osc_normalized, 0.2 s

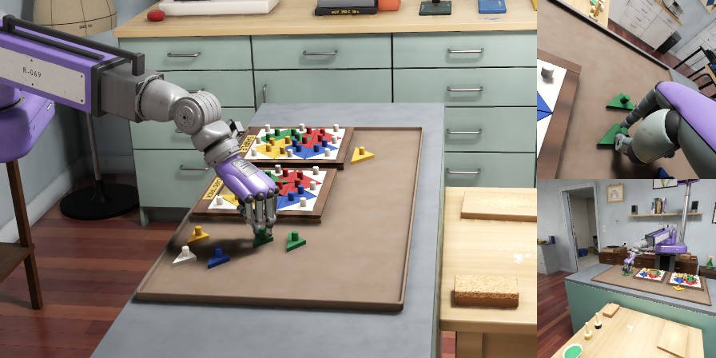R 602 -340 30, 0 0 -100, 79 -62 0, 0, tips 16 39 122, 16 63 122, 7 36 86, -8 31 77, -18 32 69. Base. Camera 631 -1771 688, -1 93 -37, 100 -2 -6

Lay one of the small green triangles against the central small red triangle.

[-0.003, -0.001, 0.039, 0.000, 0.000, 0.000, 1.00, 0.000, 0.000, 0.000, 0.000, 0.000, 0.000, 0.000, -0.003, -0.008, 0.000, -0.004, -0.011, 0.006, -0.002, -0.010, 0.000, 0.000, 0.000]
